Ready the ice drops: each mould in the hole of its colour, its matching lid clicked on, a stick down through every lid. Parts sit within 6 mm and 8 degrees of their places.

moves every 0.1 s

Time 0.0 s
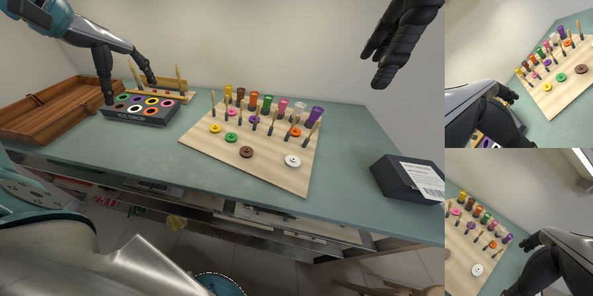C548 R552518305500600500549500587096t515488623i521606624m504606625e593491237 L447542334500600500451500413096t515512623i521394624m504394625e383542298 E530548

hold
R500496499 L500497499
R499488498e500498504 L499489499e499490498
R498480498e499493505 L499480499501500500500e498480496
R499475498501500500500e497486502 L499474498e496471493
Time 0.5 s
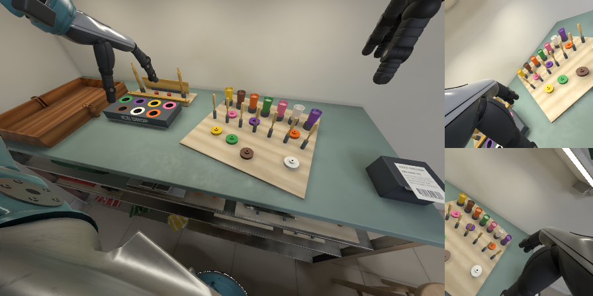C548 R553517306500600500549500587096t515488623i521606624m504606625e593494239 L447541335500600501451501413096t515512623i521394624m504394625e383541299 E530548

R500475500e496485500 L500475499e495468492
R501478501e495486501 L501477501e495469492
R501484502e497488501 L501483502e496475493
R501492502499500500500e499493502 L501492502499500500500e498486496
R501499502 Le500495500
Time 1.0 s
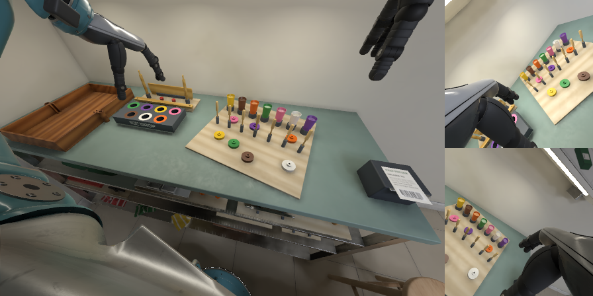C548 R556519312500600500549500587096t515488623i521606624m504606625e594499245 L450543341500600500451500413096t515512623i521394624m504394625e384538300 E530548

hold
hold
hold
hold
B501503503
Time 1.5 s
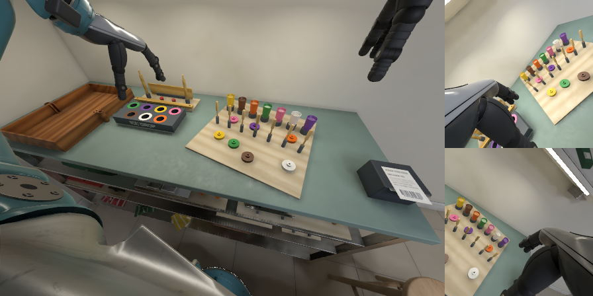C548 R556519312500600500549500587096t515488623i521606624m504606625e594498245 L450542341500600500451500413096t515512623i521394624m504394625e384538300 E530548

B503511511
B506521521
B509530531
B512539539
B514546547
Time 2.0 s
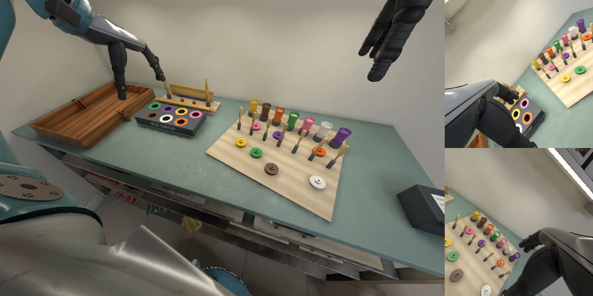C548 R556519312500600500549500587096t515488623i521606624m504606625e596499241 L450542341500600500451500413096t515512623i521394624m504394625e387538300 E530548

B515553553
B516558558
B516561562
B517563564
B517564564
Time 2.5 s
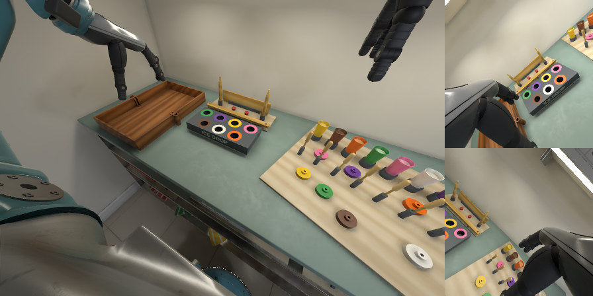C548 R556519312500600500549500587096t515488623i521606624m504606625e597498239 L450542340500600500451500413096t515512623i521394624m504394625e389538300 E530548

B517563563
B516560561
B515556557
B514551552
B512544545
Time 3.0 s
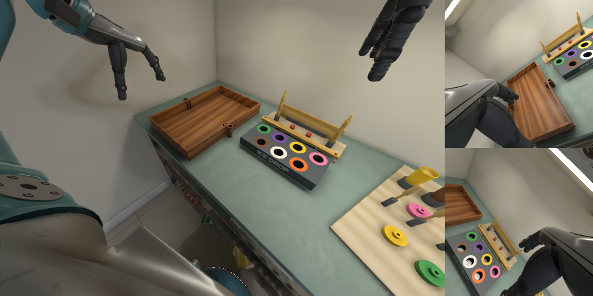C548 R556519312500600499549500587096t515488623i521606624m504606625e597498241 L450542340500600500451500413096t515512623i521394624m504394625e388538300 E530548

B510536537
B508527528
B506518518
B503508509
hold
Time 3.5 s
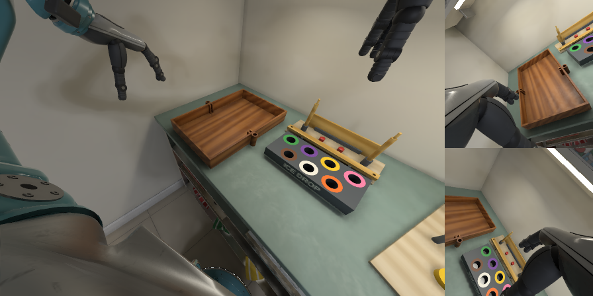C548 R556519312500600499549500587096t515488623i521606624m504606625e594498244 L450542340500600500451500413096t515512623i521394624m504394625e384538300 E530548

hold
hold
R499500501
hold
hold
hold
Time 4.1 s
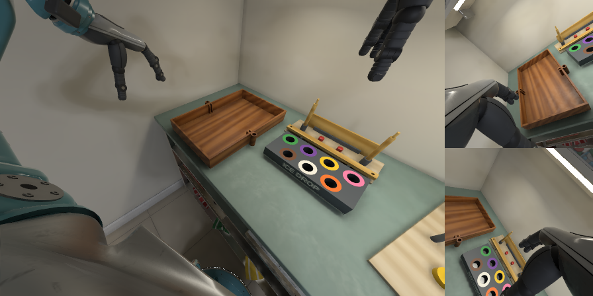C548 R556519312500600500549500587096t515488623i521606624m504606625e594498245 L450542340500600500451500413096t515512623i521394624m504394625e384538300 E530548

hold
Ri501500500
Ri502500500m501500500
Ri502500500m502500500
Rm502500500
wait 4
E490498
E467493
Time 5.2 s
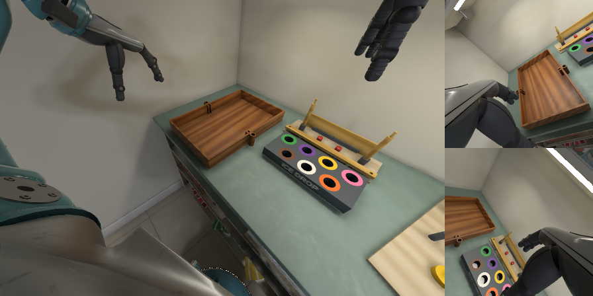C548 R555519312500600500548500588096t515488623i523605624m506606625e594498246 L449542340500600500452500412096t515512623i521394624m504394625e383538299 E529547

E435486
E403479
E377473
E361470
E356469
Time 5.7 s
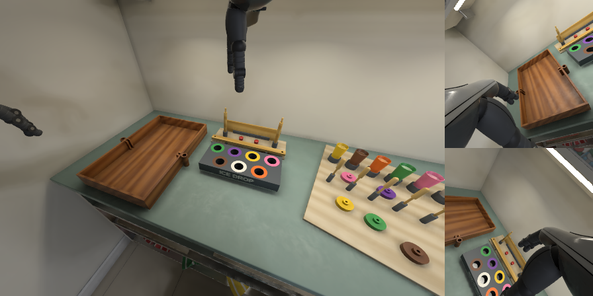C540 R499522327500600500490500600096t515488623i523605624m506606625e569501295 L396545290500600500510500400096t515512623i521394624m504394625e365541219 E495540

E362470
E380474
E408480
E443488
hold
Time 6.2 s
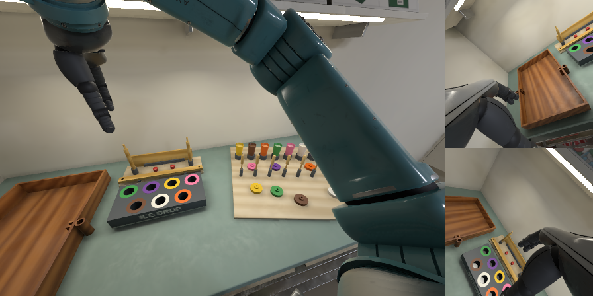C534 R449524312500600500441500581096t515488623i523605624m506606625e526504319 L379548228500600500559500419096t515512623i521394624m504394625e388543151 E464533

hold
hold
hold
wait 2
R508506512t500501500i500495501m500498500e515498505
R517513526t500507501i500490501m500493500e527503513
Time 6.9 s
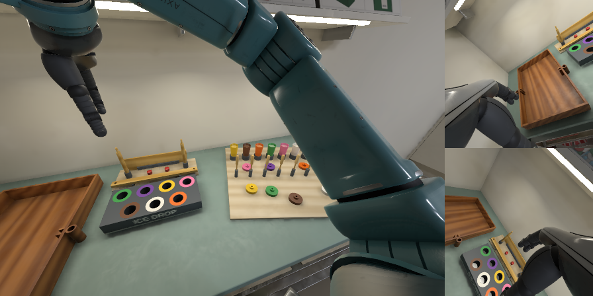C533 R447525312500600500438500579096t515488623i523604625m506606625e525504321 L379548224500600500562500421096t515512623i521394624m504394625e391544147 E462533

R525518536500501500500t500512501i500486501m500488500e533512519
R528521541500503500500t500515501i501488500m500488500
R529522543500503500500t500513500i501489500m500488500
R529522544500504500500t500511500i500496500m500488500
R529522544500504500500t500506500i500496500m500495500
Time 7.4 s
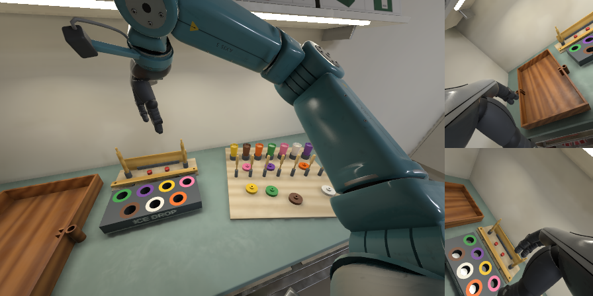C533 R460535331500600500441500581067t515506624i524586626m506589625e543513331 L379548224500600500562500421096t515512623i521394624m504394625e391544147 E462533

R529522543500504500500i500497500m500495500
R529522543500505500500t500508500i500496500
R529522543500506500500t500501500i500499500m500498500
R529522543500506500500t500508499i500496499m500496499
R529522543500505500500t500497500i500501500m501500500
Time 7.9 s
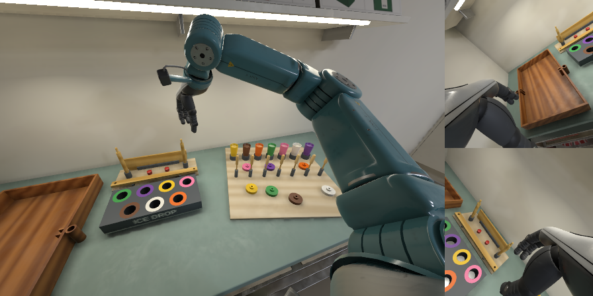C533 R476548356500600500449500586053t515514624i524582625m506582625e559524335 L379548224500600500562500421096t515512623i521394624m504394625e391544147 E462533

R529522543500505500500i500501500m500501500
R529522543501506500500
R529523543501506500500
R529524543500505500500
R528525542500505500500
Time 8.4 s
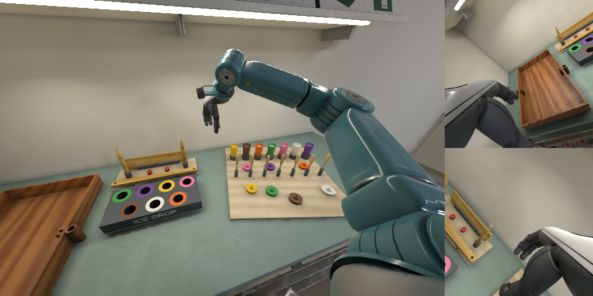C533 R492560379500600500458500591056t515511624i524582625m506583625e569532335 L379548224500600500562500421096t515512623i521394624m504394625e391544147 E462533

R528526541500505500500
R527528541501505500500
R527530540501505500500
R526532538501505500500
R524535536501504500500
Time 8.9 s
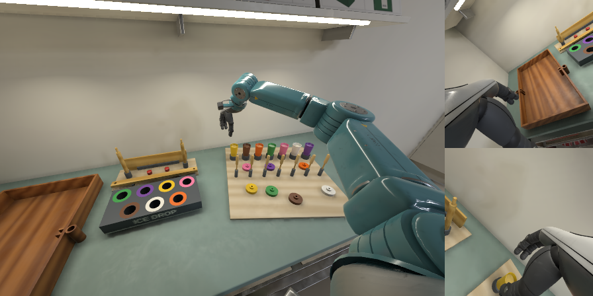C533 R506575401500600500466500594057t515511624i524582625m506583625e572539335 L379548224500600500562500421096t515512623i521394624m504394625e391544147 E462533

R521539533501503500500
R518541528500503500500
R512538518
R506532509
R502518504501500500500
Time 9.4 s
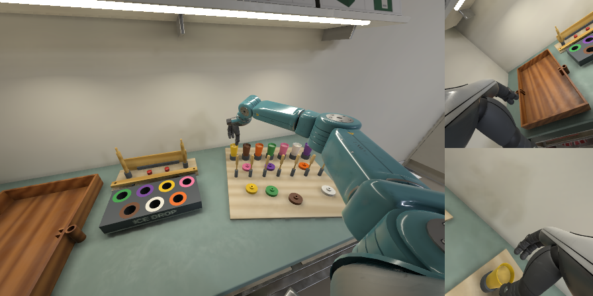C533 R514595413500600499470501595057t515511624i524582625m506583625e570546335 L379548224500600500562500421096t515512623i521394624m504394625e391544147 E462533

R500506501
hold
hold
R501507500t500503500i500497500m500497500
R502513500t500505500i500495500m500495500
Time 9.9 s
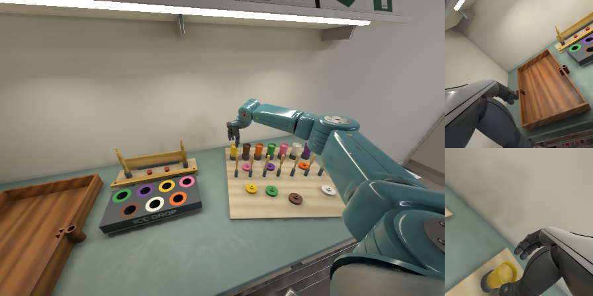C533 R515598413500600500470500595056t515511624i524582625m506583625e570547336 L379548224500600500562500421096t515512623i521394624m504394625e391544147 E462533

R501516500t500505500i500495500
R500515500t500504500i500495500m500495500
R500514499t500504500i500495500m500495500
R500511500t500504500i500495500m500495500
R500506500t500504500i500495500m500495500
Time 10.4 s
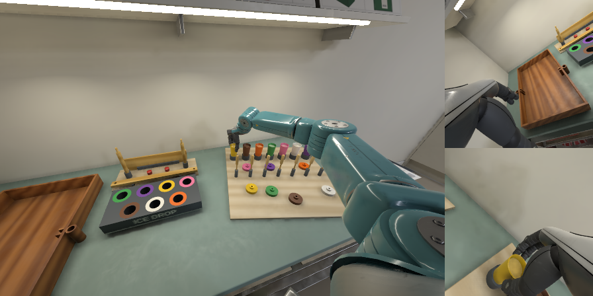C533 R515605413500600500470500595041t515518625i524574625m506574625e570550335 L379548224500600500562500421096t515512623i521394624m504394625e391544147 E462533

Rt500504500i500495500m500495500
Rt500504500i500495500m500495500
Rt499500500i500495500m500495500
Rt500501500i500499500m501500500
Rt500507499i499498499m500499499
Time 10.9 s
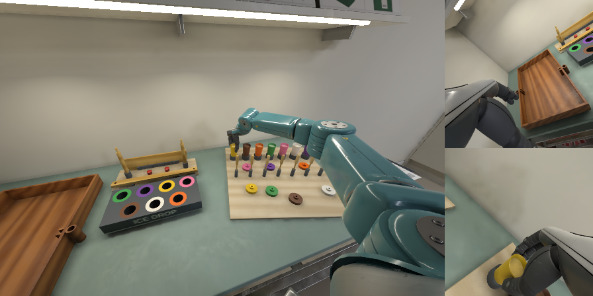C533 R515606413500600500470500595034t515519625i524568626m506569625e570550335 L379548224500600500562500421096t515512623i521394624m504394625e391544147 E462533

Rt501513498i499496499m500497499
Rt501515497i499494498m500494498
R500498500i499493498m500494498
R500489500t501514497i499492498m500493498e501492500
R499478500
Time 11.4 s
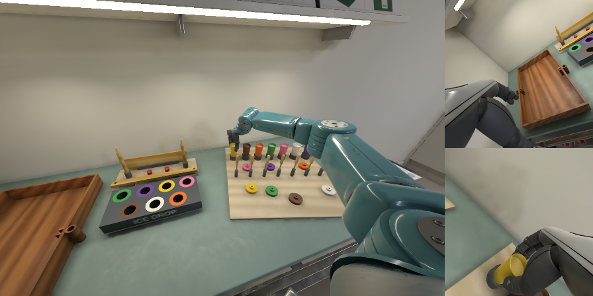C533 R515604413500600500470500595032t515522624i524569625m507569625e570549335 L379548224500600500562500421096t515512623i521394624m504394625e391544147 E462533

R498469498
R495465495
R485464488
R474465479
R465472472
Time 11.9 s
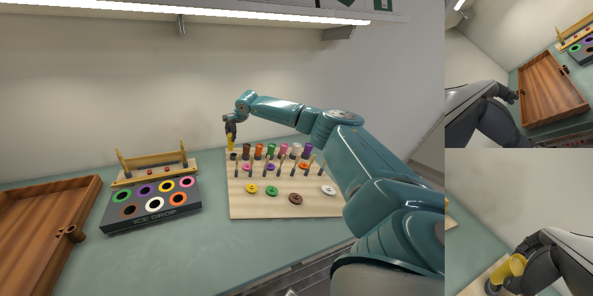C533 R509586408500600500470500595031t515522624i524569625m507569625e570542335 L379548224500600500562500421096t515512623i521394624m504394625e391543147 E462533

R461480468
R459488467
R458492466
R458496466
R458498466
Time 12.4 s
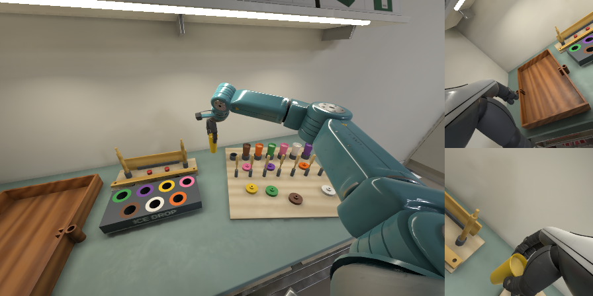C533 R487580391500600500470500595031t515522624i524569625m507569625e562539337 L379548224500600500562500421096t515512623i521394624m504394625e391543147 E462533

R458500465e472494503
R457501465e469493502
R458503466
R458505466
R458506466
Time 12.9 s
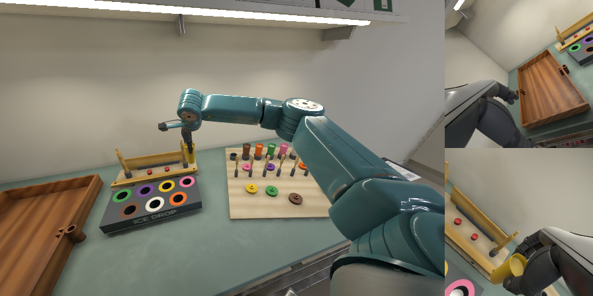C533 R467581374500600500470500595031t515522624i524569625m507569625e545537338 L379548224500600500562500421096t515512623i521394624m504394625e391544147 E462533

R458508466
R460513467
R463518470
R473521478
R484521486
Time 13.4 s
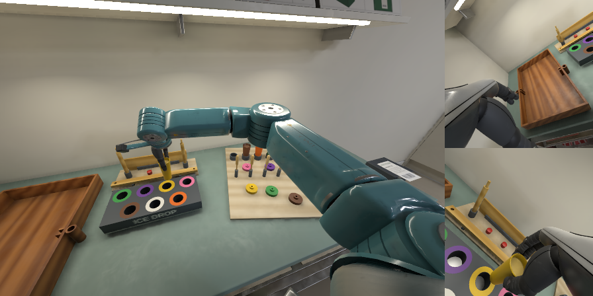C533 R445589356500600500470500595031t515522624i524569625m507569625e527540335 L379548224500600500562500421096t515512623i521394624m504394625e391544147 E462533

R493514493
hold
Rt502514497m499493498
hold
hold
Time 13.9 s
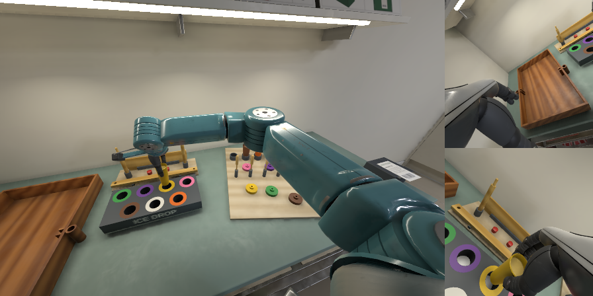C533 R443592355500600500470500595031t515522624i524569625m506569625e525542334 L379548224500600500562500421096t515512623i521394624m504394625e391544147 E462533

R500500500
R500503500
R501507499501500499500
R501512499
R500516499
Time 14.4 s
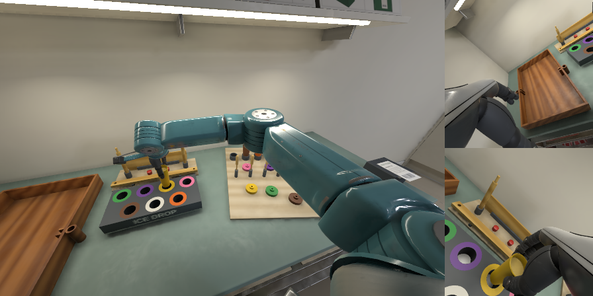C533 R444595354501600501470499595031t516522624i524569625m506569625e525543334 L379548224500600500562500421096t515512623i521394624m504394625e391544147 E462533

R500518500
R500519500
R500517500
R500514500
R501512500
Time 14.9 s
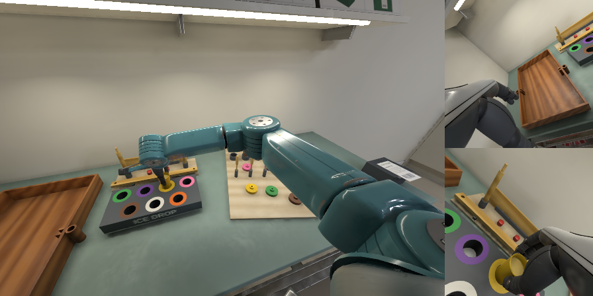C533 R444604354501600501470499595031t516522624i524569625m506569625e524547334 L379548224500600500562500421096t515512623i521394624m504394625e391544147 E462533

R500508500
R500504500
hold
hold
R500500500t500510498i500495499m500495498
R500499500t500504500i500498500m500498500
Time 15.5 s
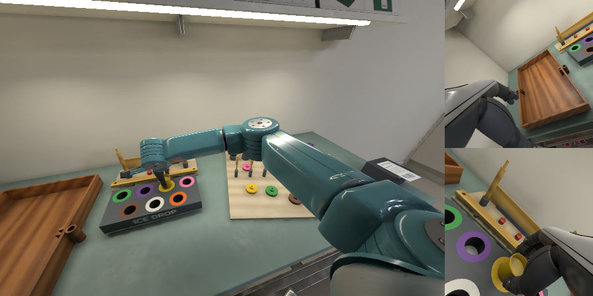C533 R444606354501600501470499595032t516522624i524569625m506569625e524548334 L379548224500600500562500421096t515512623i521394624m504394625e391544147 E462533

R500499500t500499500i500501500m500501500
Rt500499500i500501500m500501500
Rt500499500i500502500m500502500
Rt500498500i500502500m500502500
Rt500495500i500506500m500506500
Rt500490500i500511500m500511500
Rt500492500m500510500
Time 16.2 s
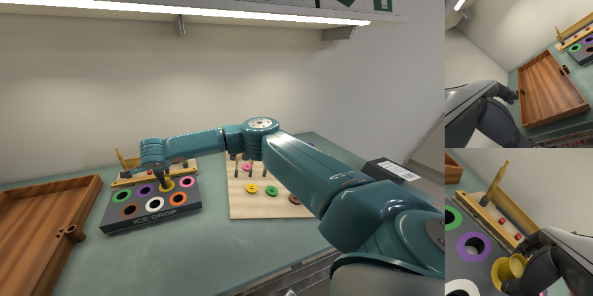C533 R444606354501600501470499595046t515515625i524577626m506577625e524548334 L379548224500600500562500421096t515512623i521394624m504394625e391544147 E462533

hold
hold
R500488500
R502477502
R512475508
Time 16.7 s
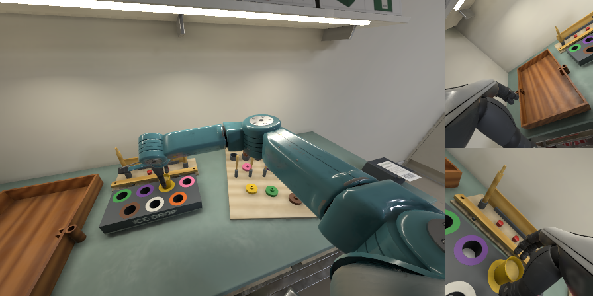C533 R444601355500600501470499595057t515510625i524582625m506583625e525546334 L379548224500600500562500421096t515512623i521394624m504394625e391544147 E462533

R524483515
R534488523
R541491528500501500500
R545493531500502500500
R546495531499502500500
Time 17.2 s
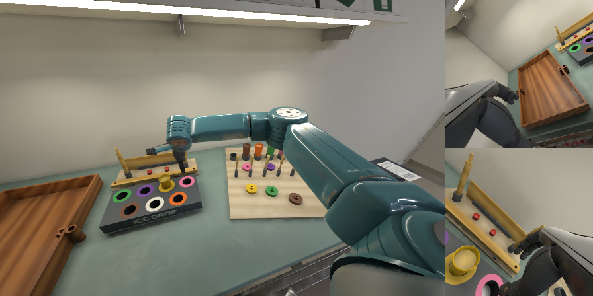C533 R462594367501600501471499596057t515510625i524582625m506583625e543543338 L379548224500600500562500421096t515512623i521394624m504394625e391544147 E462533

R546496531499502500500
R546497531500503500500
R546498531500503500500
R546499531500503500500
R546500531500503500500
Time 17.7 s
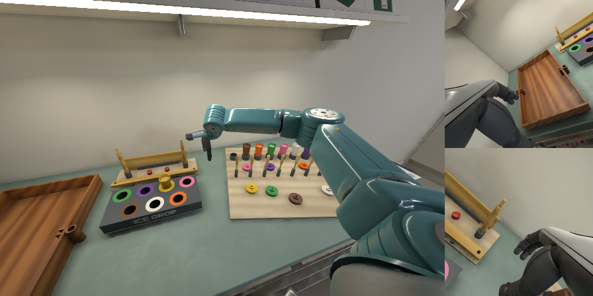C533 R487593383500600500476500597057t515510625i524582625m506583625e563543337 L379548224500600500562500421096t515512623i521394624m504394625e391544147 E462533

R546500531500503500500
R545499531500503500500
R545499531500503500500
R546501531
R546502530500502500500e516499494
